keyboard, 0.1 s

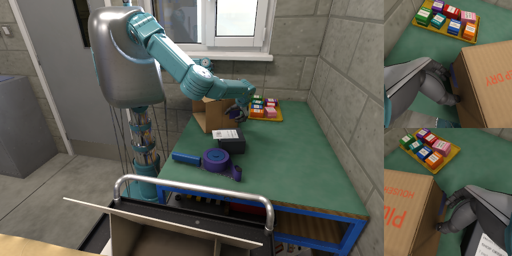R 195 490 984, -57 67 48, 80 59 13, 55, tips 15 12 125, 21 82 126, 4 82 125. L 118 492 1269, -26 66 -70, -76 -59 -28, 55, tips 14 -12 125, 21 -82 126, 4 -82 126. Base. Camera 1409, -1 49 87, 100 3 0

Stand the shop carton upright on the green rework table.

L> z3 thumb 1 1 1
